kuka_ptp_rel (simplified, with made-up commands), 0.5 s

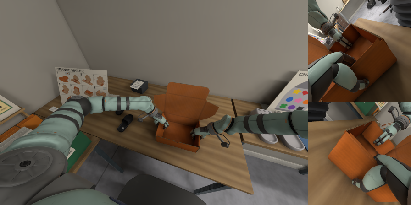R joints 92 41 -127 87 -9 24 71, 447 -100 834, 0 0 -100, -2 100 0, 3, tips 13 31 103, 18 46 104, 3 48 103. L joints 57 53 -71 95 111 -53 -33, 439 118 859, 0 0 -100, -4 100 0, 23, tips 14 -24 103, 18 -60 105, 4 -61 104. Torso joints 295. Base. Camera 108 29 1426, 65 25 -71, 33 -94 -2

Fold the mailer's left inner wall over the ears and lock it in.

R: GRIP(0.3)
L: PTP_REL {A1 -3.08, A2 0.77, A3 2.71, A4 -0.93, A5 3.91, A6 0.68, A7 -6.07}
L: GRIP(2.2)
L: SET_thumb({thumb_x 0.3, thumb_y -5.4, thumb_z -1.6})
L: SET_index({index_x 0.1, index_y 6.4, index_z -2.4})
L: SET_middle({middle_x 0.0, middle_y 5.2, middle_z -1.1})
